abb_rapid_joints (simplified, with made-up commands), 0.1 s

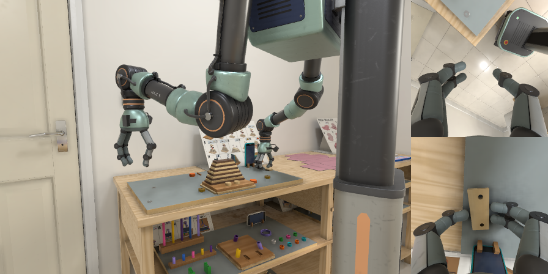R joints 8 38 52 41 -68 -101, 387 -573 21, 0 0 -100, 22 98 0, 35, tips 0 -26 130, 12 26 131, -12 26 131. L joints 6 -9 108 -10 -114 13, 436 198 191, 0 0 -100, -96 -27 0, 48, tips 0 33 146, 12 -32 146, -12 -32 146. Torso joints 870. Base. Camera -150 613 326, 62 -78 -10, -79 -62 -2
T_ROB_R: MoveAbsJ [7.8,38.4,52.0,41.4,-68.1,-101.4], v10, fine, tool0;
T_ROB_R: g_MoveTo 34.7;
T_ROB_R: Set_thumb [0.0,-26.2,129.8];
T_ROB_R: Set_index [11.5,25.6,131.0];
T_ROB_R: Set_middle [-11.5,25.7,130.8];
T_ROB_L: MoveAbsJ [6.2,-8.8,107.5,-9.7,-113.6,12.5], v10, fine, tool0;
T_ROB_L: g_MoveTo 48.0;
T_ROB_L: Set_thumb [0.0,33.2,145.7];
T_ROB_L: Set_index [11.5,-31.9,146.3];
T_ROB_L: Set_middle [-11.5,-31.8,146.3];
Set_torso [869.8];
Set_base [0.0,0.0,0.0];

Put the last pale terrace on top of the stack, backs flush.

T_ROB_R: MoveAbsJ [7.7,38.4,52.1,41.4,-68.1,-101.3], v10, fine, tool0;
T_ROB_R: g_MoveTo 26.6;
T_ROB_R: Set_thumb [0.0,-22.2,129.8];
T_ROB_R: Set_index [11.5,20.6,131.0];
T_ROB_R: Set_middle [-11.5,21.2,130.9];
T_ROB_L: g_MoveTo 48.8;
T_ROB_L: Set_thumb [0.0,33.3,144.8];
T_ROB_L: Set_index [11.5,-32.2,146.3];
T_ROB_L: Set_middle [-11.5,-32.1,146.4];
